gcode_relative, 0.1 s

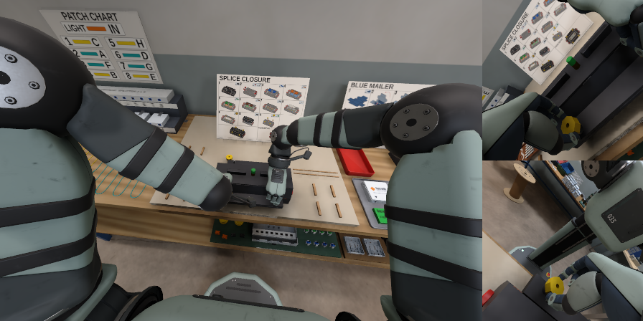R 398 -79 102, 0 -1 -100, -99 11 0, 13, tips 12 21 104, 12 56 105, 6 37 60, -9 34 54. L 398 81 102, 0 0 -100, -99 -10 0, 13, tips 13 -21 104, 13 -57 105, 6 -36 61, -8 -34 54. Base. Head 6 49. Camera 132 8 582, 65 7 -75, 10 -99 0

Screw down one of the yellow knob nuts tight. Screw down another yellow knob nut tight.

T1 G91 G1 X0.1 Y0.0 Z0.5 A0.0 B-0.5 C-5.5 S0.0
T1 M100 (thumb) 0.1 1.5 -0.4
T1 M100 (index) 0.0 -1.9 -0.8
T1 M100 (middle) 0.0 0.6 -1.7
T1 M100 (ring) 0.0 0.1 -1.4
T2 G91 G1 X0.0 Y0.0 Z0.0 A-0.1 B0.0 C-5.9 S0.0
T2 M100 (middle) 0.0 0.0 -1.2
